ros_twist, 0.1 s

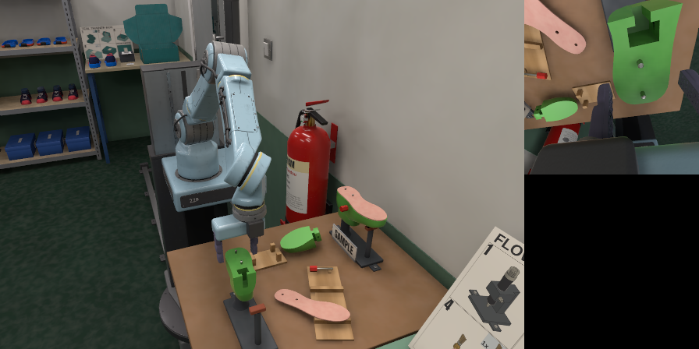R 665 -14 161, 1 1 -100, -1 -100 -1, 64. Camera 1311 -232 698, -83 31 -46, 36 93 -1

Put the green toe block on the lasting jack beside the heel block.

twist: {linear: {x: -0.058, y: 0.120, z: 0.063}, angular: {x: 0.22, y: 0.04, z: -0.92}}
gripper: {position: 0.072}
